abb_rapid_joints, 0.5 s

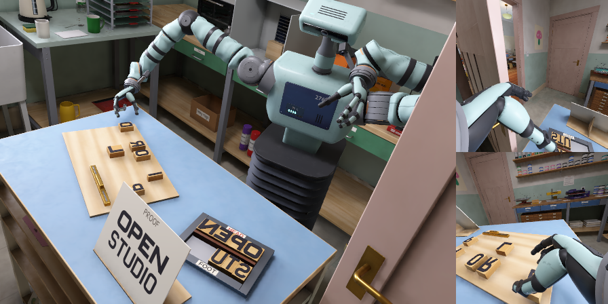R joints 35 117 -97 87 37 63 90, 320 -606 79, 41 67 -62, 85 -52 0, 39, tips 13 4 104, 13 75 105, 5 37 62. L joints 119 76 -64 130 -143 107 -77, 458 119 413, 52 -51 -69, -76 -64 -10, 81, tips 13 10 103, 18 -89 104, 3 -89 105. Torso joints 238. Base. Camera 1283 205 771, -78 -31 -55, -45 88 15
T_ROB_R: MoveAbsJ [35.0,116.6,-96.9,87.1,36.8,62.5,89.5], vmax, fine, tool0;
T_ROB_R: g_MoveTo 39.1;
T_ROB_R: Set_thumb [12.8,4.1,104.4];
T_ROB_R: Set_index [12.8,74.6,104.9];
T_ROB_R: Set_middle [5.4,36.9,62.4];
T_ROB_L: MoveAbsJ [119.0,75.7,-64.3,129.5,-142.6,106.6,-77.5], vmax, fine, tool0;
T_ROB_L: g_MoveTo 80.6;
T_ROB_L: Set_thumb [12.6,10.3,103.3];
T_ROB_L: Set_index [17.8,-89.0,104.3];
T_ROB_L: Set_middle [3.4,-89.5,105.3];
Set_torso [237.9];
Set_base [0.0,0.0,0.0];

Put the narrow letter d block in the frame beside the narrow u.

T_ROB_R: MoveAbsJ [31.4,110.6,-101.0,76.4,37.7,74.0,86.5], vmax, fine, tool0;
T_ROB_R: g_MoveTo 39.5;
T_ROB_R: Set_thumb [12.7,4.6,104.4];
T_ROB_R: Set_index [12.6,75.3,104.8];
T_ROB_R: Set_middle [5.4,37.0,61.8];
T_ROB_L: MoveAbsJ [118.9,75.7,-64.3,129.6,-142.5,106.6,-77.5], vmax, fine, tool0;
Set_base [0.0,0.1,0.0];
